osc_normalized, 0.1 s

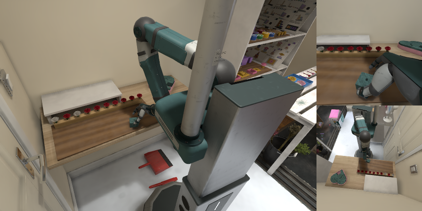R 381 202 63, 15 62 -77, 97 -24 0, 46, tips 15 5 124, 15 88 125, 7 43 74. Base. Camera -331 417 734, 70 -36 -61, -41 -91 6

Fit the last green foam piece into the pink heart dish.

[0.000, 0.003, 0.005, -0.131, 0.015, 0.106, 0.04, 0.000, 0.000, 0.000, 0.000, 0.000, 0.000, 0.000, 0.000, 0.000, 0.000, 0.000, 0.000]
